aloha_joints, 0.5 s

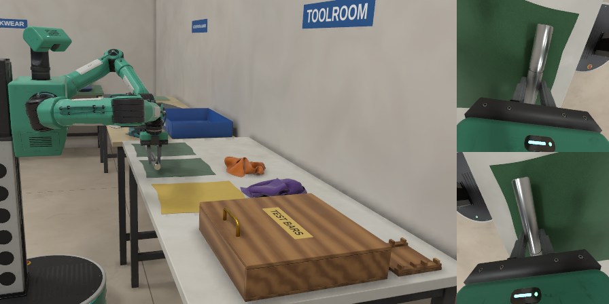R joints 101 48 -105 121 93 -81 163, 490 -195 884, 0 0 -100, 100 -3 0, 28. L joints 120 31 -128 116 -74 61 -20, 503 135 884, 0 0 -100, -100 5 0, 28. Torso joints 542. Base. Camera 200 -1978 1378, 32 92 -24, 95 -32 4
[2.098, 0.541, -2.229, 2.026, -1.295, 1.062, -0.351, 0.25, 1.769, 0.839, -1.825, 2.104, 1.622, -1.409, 2.848, 0.25, 0.542, 0.000, 0.000, 0.000]

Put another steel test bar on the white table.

[2.033, 0.557, -2.190, 2.026, -1.357, 1.085, -0.321, 0.16, 1.744, 0.837, -1.838, 2.102, 1.592, -1.389, 2.851, 0.00, 0.545, 0.000, 0.000, 0.000]
